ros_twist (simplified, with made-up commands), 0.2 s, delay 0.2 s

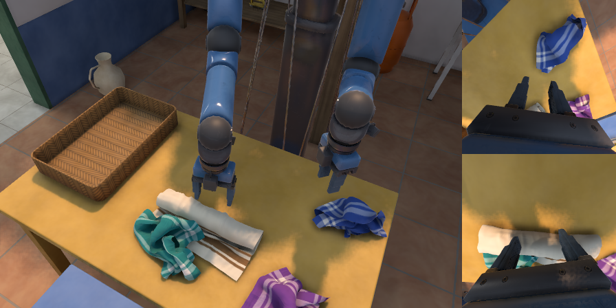R 539 1 72, 3 -2 -100, -27 96 -2, 77. L 409 254 152, 0 0 -100, 71 71 0, 41. Base. Camera 1006 291 810, -61 -32 -72, -48 88 2

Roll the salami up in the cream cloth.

right_twist: {linear: {x: 0.012, y: -0.001, z: -0.002}, angular: {x: -0.14, y: -0.13, z: 0.69}}
right_gripper: {position: 0.072}
left_twist: {linear: {x: 0.000, y: 0.000, z: 0.000}, angular: {x: 0.00, y: 0.00, z: 0.00}}
left_gripper: {position: 0.041}
cmd_vel: {linear: {x: 0.000, y: 0.000}, angular: {z: 0.00}}
